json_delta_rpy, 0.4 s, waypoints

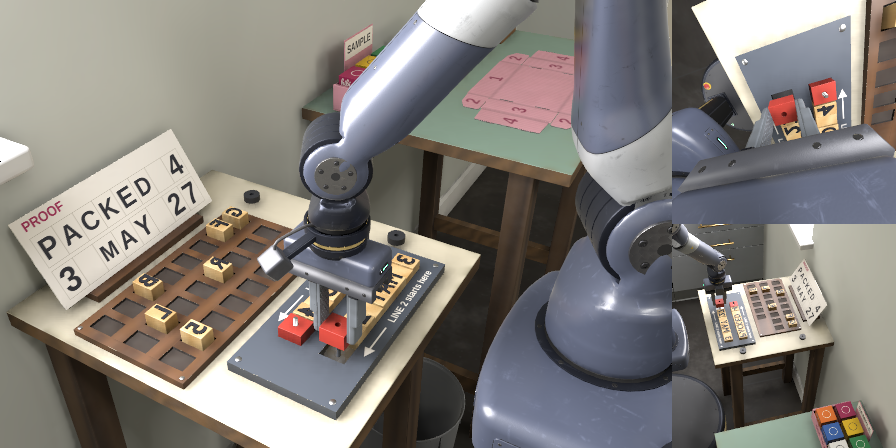R 336 150 57, 1 0 -100, 100 -1 1, 33. Base. Camera 37 655 607, 42 -71 -57, -86 -50 -1

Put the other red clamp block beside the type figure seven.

{"arm": {"position": {"x": 0.2, "y": -1.7, "z": -5.2}, "rotation": {"roll": 0.0, "pitch": 0.1, "yaw": -0.2}, "grip": 0.23}, "base": {"forward": 0.0, "left": 0.1, "turn_left": 0.0}}
